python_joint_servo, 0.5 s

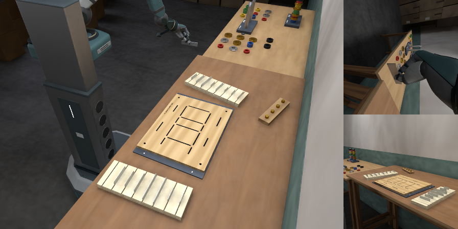R joints 40 43 117 -35 -51, 497 -392 79, 3 -64 -77, 100 -3 6, 0, tips 15 41 124, 17 53 126, 6 45 63. Torso joints 708. Base. Camera -871 -838 769, 69 28 -66, 38 -93 0
arm.servo_j([0.703, 0.753, 2.043, -0.611, -0.898])
arm.gripper.move(0.000)
arm.move_thumb(0.015, 0.041, 0.124)
arm.move_index(0.017, 0.053, 0.126)
arm.move_middle(0.006, 0.045, 0.063)
torso.move(0.708)
base.move(0.000, 0.000, 0.000)

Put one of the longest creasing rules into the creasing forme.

arm.servo_j([0.706, 0.748, 2.048, -0.613, -0.899])
arm.move_thumb(0.018, 0.052, 0.120)
arm.move_index(0.019, 0.040, 0.121)
base.move(-0.058, -0.001, 0.019)
